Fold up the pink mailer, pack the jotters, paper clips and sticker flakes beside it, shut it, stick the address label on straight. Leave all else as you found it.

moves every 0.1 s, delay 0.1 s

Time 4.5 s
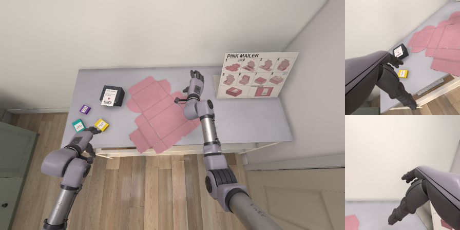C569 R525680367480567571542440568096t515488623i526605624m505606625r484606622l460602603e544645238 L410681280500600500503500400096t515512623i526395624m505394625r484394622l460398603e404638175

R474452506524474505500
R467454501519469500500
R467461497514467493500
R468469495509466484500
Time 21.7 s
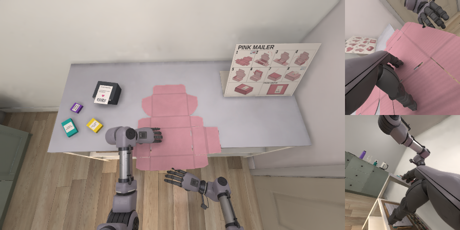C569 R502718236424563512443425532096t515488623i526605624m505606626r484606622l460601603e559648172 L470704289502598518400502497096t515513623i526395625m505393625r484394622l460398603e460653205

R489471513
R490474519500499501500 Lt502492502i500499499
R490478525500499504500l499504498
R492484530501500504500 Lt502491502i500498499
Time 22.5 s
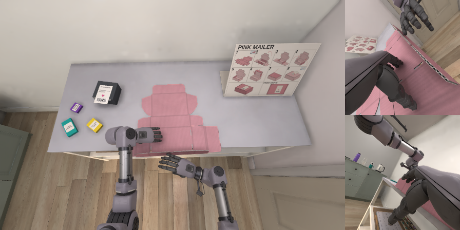C569 R496704255423562513444424532096t515488623i526605624m505606626r484606622l461601604e552650179 L470704290501598519400502496096t515512623i526394624m505392625r484394622l460398603e460653205

R501507516l499506496 Lm500506502
R503501502l499506496 Li500497498
R509494483 Lm500507502
R516491467500500499500
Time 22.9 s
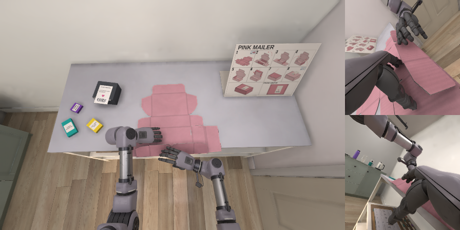C569 R496706260423563513443424532096t515488623i526605624m505606626r484606622l460603603e553650180 L470704290501598519400502496096t515512622i526393624m505392625r484394622l460398603e460653205

R524497457499501498500
R529504457498503497500 Lm500508502
R536506468497505495500l500501499 Li500496498
R543504480495507493500l500499501 Lm500508503
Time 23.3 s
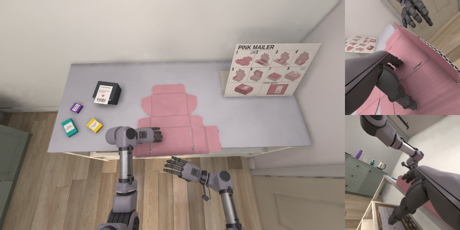C569 R506705244426566514441427535096t515488623i526605624m505606626r484606622l460605602e563644165 L470704290501598519400502496096t515513622i526393624m505392625r484394622l460398603e460653205

R548501494493509490500l500498501 Lm500509503
R549499504492511489500
R550497509492512488500
R550497509492512488500 Lm500510503
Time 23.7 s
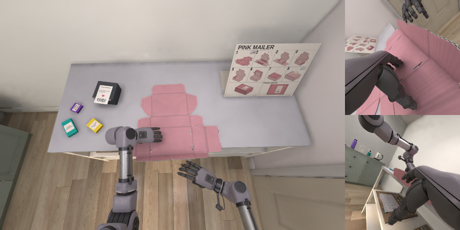C569 R526705243438577516437440550096t515488623i526605624m505606626r484606622l460602603e581637159 L470704290501598519400502496096t515512622i526393624m505392625r484394622l460398603e460653205

R546497509492512489500l500499501
R542497510492512489500
R533498510491512489500l500500501 Li501495498
R525499509491513490500 Lm500511502
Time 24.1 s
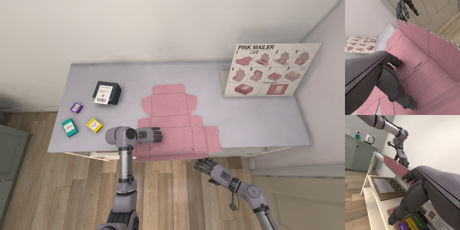C569 R545704247454587515439457566096t515488623i526605624m505606626r484606622l460601604e592631157 L470704290501598519400502496096t515512622i526393624m505392625r484394622l460398603e460653205

R522499509491513490500 Lt500495501
R518499508493511492500 Li500498499
R510499505496507495500 Li500504502
Li499505502m500512503
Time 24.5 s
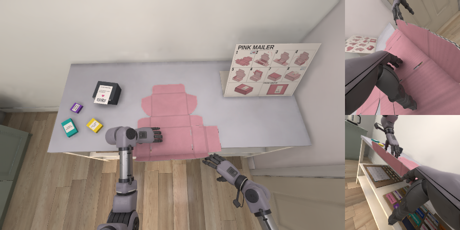C569 R553704251466594511447472580096t515488623i526605624m505606626r484606622l461601604e590631155 L470704290501598519400502496096t515513622i526389622m505392625r484394622l460398603e460653205

Li499505502
Li499505502
Lm500512503
Li499505502
R500501498 Li499505502m500512503
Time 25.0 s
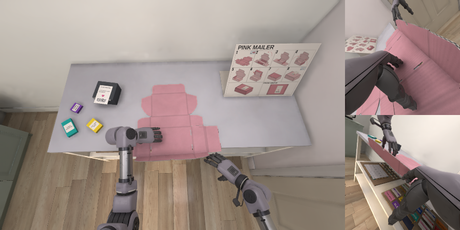C569 R553704251467594511447473580096t515488623i526605624m505606626r484606622l461601604e589631154 L470704290501598519400502496096t515513622i526392624m505393625r484394622l460398603e460653205

Li499506502
Lm500512503
hold
Li499506502
hold
Lm500512502
hold
Li499506502
hold
hold
Li499507502
Lm500512503
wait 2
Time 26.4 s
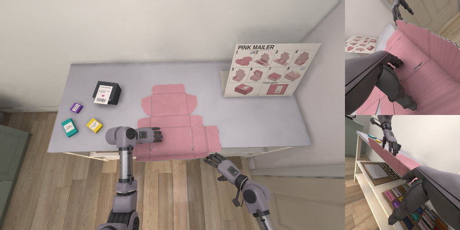C569 R553704251468594511447473580096t515488623i526605624m505606625r484606622l461601604e589631154 L470704290501598519400502496096t515513622i526394624m505394625r484394622l460398603e460653205

hold
Rm500500499
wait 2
Rm500501500
hold
R501499502
R503496514499498499500 Li499507502
R504492527498496498500
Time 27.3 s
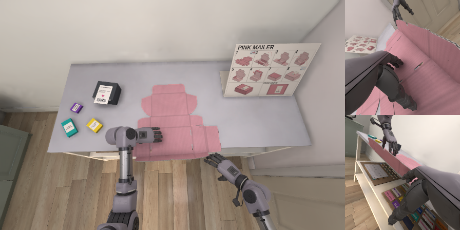C569 R554704252468594510447473580096t515488623i526605624m505606625r484606622l461601604e589632156 L470704290501598519400502496096t515513622i526394624m505394625r484394622l460398603e460653205

R502489535497495498500 Lm500512502
R498488535497494498500 Li499508502
R489489532496491497500m500501500 Li499509502
R480491528496489496500i500501500 Lt501495501i499510502
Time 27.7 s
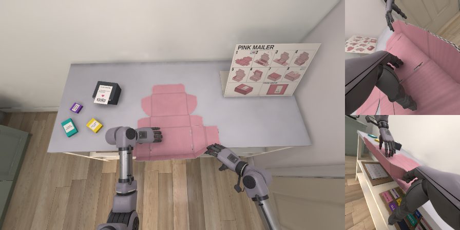C569 R554700264469595505441477577096t515488623i526605624m505606625r484606622l461601604e589639166 L471704290501598519400502496096t515513622i526395624m505394625r484394622l460398603e460653205

R471493522496489495500 Li499511503
R466497514496491496500 Li499514504
R465504501497495498500i500502499 Li498516504
R467509491 Li499514503m500511502
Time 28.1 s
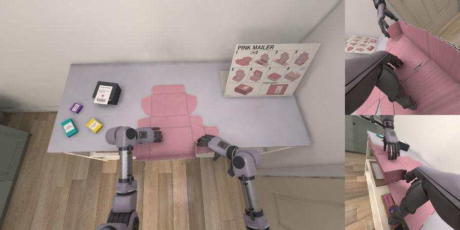C569 R542697274475597495428485568096t515488623i526605625m505607625r484606622l461601604e566650181 L471704290502598518400502496096t515513622i526395625m505395625r484394622l460398603e460653205

R471513482 Lm500510502
R476513480500500501500
R487508486
R499502496 L497511496m500509502
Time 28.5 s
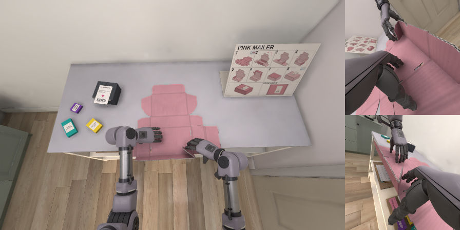C569 R531702268475597494428485568096t515488623i526606624m505607625r484606622l461601604e552649177 L471704290502598518400503496096t515513622i526396624m505395626r484394622l460398603e460653205

R515495510 L497501496
R529490518500499498500i500499500 L497490496499500503500
R541487517502493494500i500498501 L499481498t500499500m500505500
R544488511505487491500i500499501 L499476501498498501500t500503500i500497500m500494498
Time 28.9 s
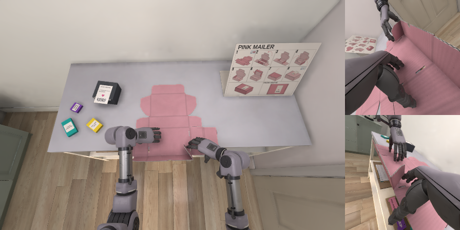C569 R538699272477597494427487567096t515488623i526606624m505607625r484606622l461601604e566650182 L470701289500598517400501496088t516509623i525408627m505403627r484394622l460398603e461652205

R539493505510482490500 L491482502492489497500i501490498m500491498
R529499500514478489500 L482489503486480494500i501488497m500492499
R515504498517477490500 L476491503481475491500
R509505499519477491500i500501500 L476490504479472490500
